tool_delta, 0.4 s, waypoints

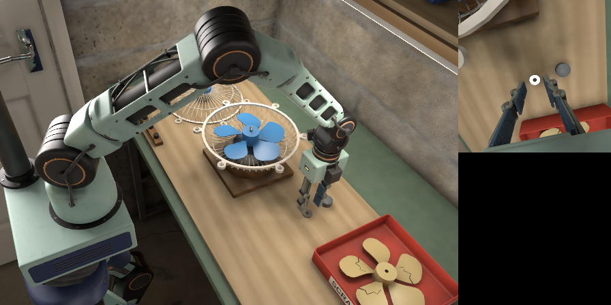R 256 847 685, 0 100 0, 88 0 47, 40. Base. Camera 913, 4 70 71, 100 -5 0

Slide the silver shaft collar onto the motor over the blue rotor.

R500500531500500500500 B500500500
